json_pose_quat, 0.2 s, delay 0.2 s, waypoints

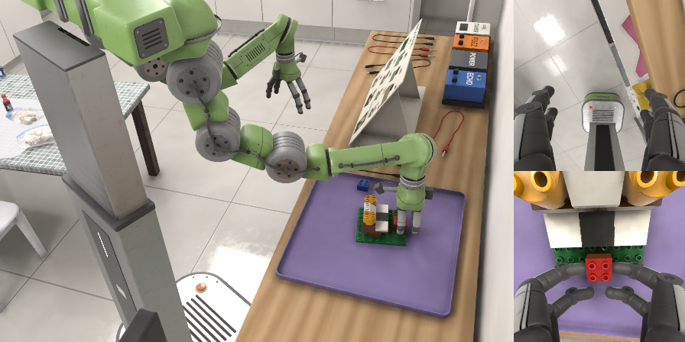R 440 -526 19, 0 -1 -100, 81 59 0, 29, tips 19 -23 130, 18 23 130, -18 15 128, -18 -15 128. L 580 51 107, 0 0 -100, 0 -100 0, 126, tips 18 74 147, 18 -74 147, -18 -74 147, -18 74 147. Base. Camera -465 -1054 1068, 48 60 -64, 73 -67 -9
{"right": {"position": [0.440, -0.526, 0.019], "rotation": [0.002, 0.455, 0.890, -0.002], "gripper": 0.029, "thumb": [0.019, -0.023, 0.130], "index": [0.018, 0.023, 0.130], "middle": [-0.018, 0.015, 0.128], "ring": [-0.018, -0.015, 0.128]}, "left": {"position": [0.580, 0.051, 0.107], "rotation": [0.000, -1.000, 0.000, 0.001], "gripper": 0.126, "thumb": [0.018, 0.074, 0.147], "index": [0.018, -0.074, 0.147], "middle": [-0.018, -0.074, 0.147], "ring": [-0.018, 0.074, 0.147]}, "base": [0.000, 0.000, 0.000]}

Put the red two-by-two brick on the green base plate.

{"right": {"position": [0.440, -0.527, 0.037], "rotation": [0.016, 0.451, 0.892, -0.009], "gripper": 0.039, "thumb": [0.019, -0.029, 0.131], "index": [0.018, 0.029, 0.130], "middle": [-0.018, 0.026, 0.129], "ring": [-0.018, -0.026, 0.129]}, "left": {"rotation": [0.000, -1.000, 0.000, 0.000]}}
